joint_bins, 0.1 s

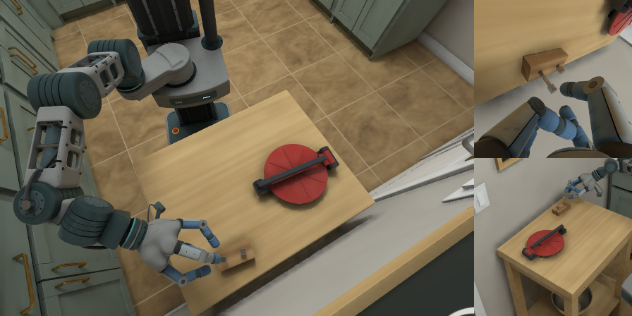R joints 61 -52 54 54 -60 27 -19, 732 23 102, 41 71 -56, 27 49 83, 0, tips 0 28 121, 28 0 158, 0 28 158, -28 0 157. Torso joints 544. Camera 733 103 662, -37 6 -93, 22 98 -2

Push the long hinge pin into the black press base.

128 129 128 128 128 128 128 0 128 128 128 128 128 128 128 128 128 128 128 128 128
